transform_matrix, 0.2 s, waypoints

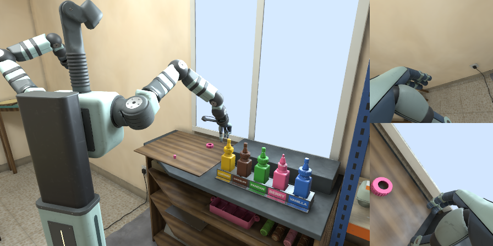R 522 -477 98, 0 0 -100, 95 -30 0, 53, tips 12 7 104, 20 72 106, 5 72 105, -8 34 55. L 441 331 394, 0 0 -100, -99 -17 0, 81, tips 13 10 103, 18 -89 104, 3 -89 105, -11 -90 102. Base. Camera -693 -611 593, 91 26 -32, 27 -96 -2
right matrix: 0.297 0.955 -0.005 0.522 0.955 -0.297 0.002 -0.477 0.000 -0.005 -1.000 0.098; gripper: 0.053; thumb: 0.012 0.007 0.104; index: 0.020 0.072 0.106; middle: 0.005 0.072 0.105; ring: -0.008 0.034 0.055
left matrix: 0.169 -0.986 -0.001 0.441 -0.986 -0.169 0.003 0.331 -0.003 0.000 -1.000 0.394; gripper: 0.081; thumb: 0.013 0.010 0.103; index: 0.018 -0.089 0.104; middle: 0.003 -0.089 0.105; ring: -0.011 -0.090 0.102
base: 0.000 0.000 0.000

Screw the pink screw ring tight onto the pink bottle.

right matrix: 0.288 0.958 -0.004 0.552 0.958 -0.288 0.002 -0.433 0.001 -0.004 -1.000 0.082; gripper: 0.054; thumb: 0.012 0.006 0.104; index: 0.020 0.072 0.105
left matrix: 0.164 -0.986 0.002 0.441 -0.986 -0.164 0.005 0.331 -0.005 -0.003 -1.000 0.394
